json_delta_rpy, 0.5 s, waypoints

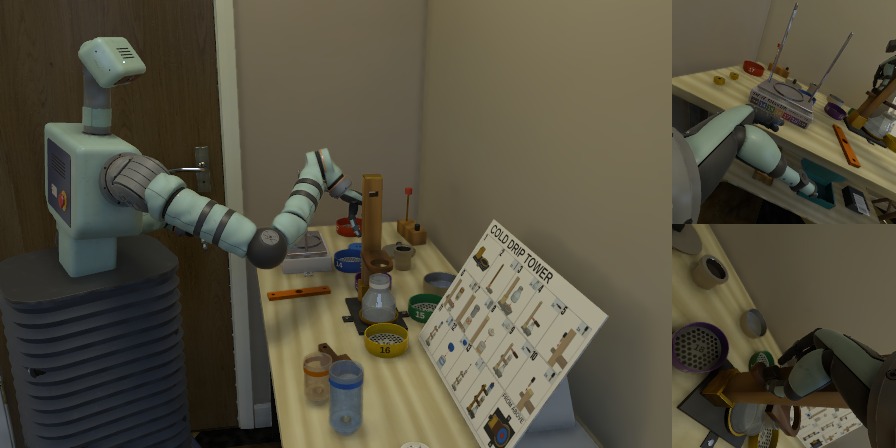R 560 -398 987, -8 -34 -94, 90 -44 8, 15, tips 12 20 104, 14 59 106, 6 37 57. L 334 -22 876, 8 -92 -39, -99 -13 11, 81, tips 13 10 103, 18 -89 104, 3 -90 105. Base. Camera -366 -1604 1570, 53 77 -35, 82 -57 0

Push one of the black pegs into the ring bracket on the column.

{"right": {"position": {"x": -14.9, "y": 7.7, "z": 2.6}, "rotation": {"roll": 0.0, "pitch": 0.1, "yaw": -0.1}, "grip": 0.20, "thumb": {"thumb_x": 0.4, "thumb_y": -0.8, "thumb_z": 0.0}, "index": {"index_x": -0.3, "index_y": 0.7, "index_z": 0.0}, "middle": {"middle_x": 0.0, "middle_y": 0.0, "middle_z": 5.0}}, "left": {"position": {"x": 0.1, "y": -0.4, "z": -0.4}}, "base": {"forward": -0.2, "left": 0.2, "turn_left": 0.0}}
